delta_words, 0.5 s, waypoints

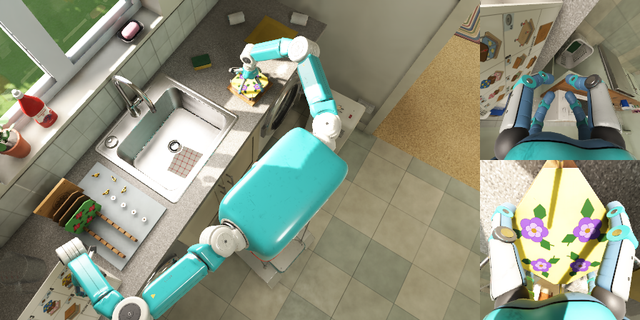R 13 1393 950, 0 100 0, 64 -1 77, 126, tips 0 -79 119, 81 0 118, 0 80 118, -79 0 119. L -538 1194 -19, 0 87 -50, 70 35 62, 28, tips 0 21 123, 21 0 123, 0 -21 123, -21 0 123. Base. Camera 1438, -2 93 35, 100 3 0

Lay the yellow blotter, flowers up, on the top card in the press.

R up 12t500493496i506500496m500506496r493500496 Li500500499m500500499r499500500 B500500500
